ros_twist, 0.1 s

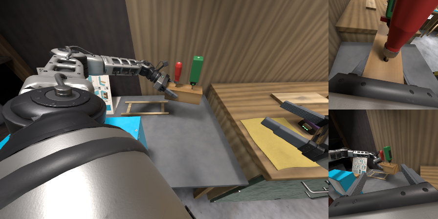R 437 23 343, 13 99 0, 99 -13 1, 96. L 467 404 193, 50 -67 -55, -81 -59 0, 70. Base. Head 50 44. Camera 94 63 542, 46 55 -70, 77 -64 0

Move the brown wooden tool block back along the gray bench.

right_twist: {linear: {x: 0.000, y: 0.000, z: 0.000}, angular: {x: 0.00, y: 0.00, z: 0.00}}
right_gripper: {position: 0.096}
left_twist: {linear: {x: 0.000, y: 0.000, z: 0.000}, angular: {x: 0.00, y: 0.00, z: 0.00}}
left_gripper: {position: 0.060}
cmd_vel: {linear: {x: 0.000, y: 0.000}, angular: {z: 0.10}}
head: {pan: 0.00, tilt: 0.00}
